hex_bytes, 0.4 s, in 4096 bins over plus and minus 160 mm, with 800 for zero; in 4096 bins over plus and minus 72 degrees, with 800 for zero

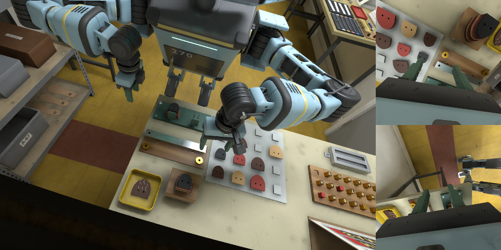R -123 540 462, 0 100 0, 23 0 97, 46. L 166 527 261, 0 100 -8, -100 1 1, 73. Base. Camera 650, 13 84 53, 99 -15 0

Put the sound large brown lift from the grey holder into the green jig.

80080080080080080095E5BC3FC95681979C75656D800800800
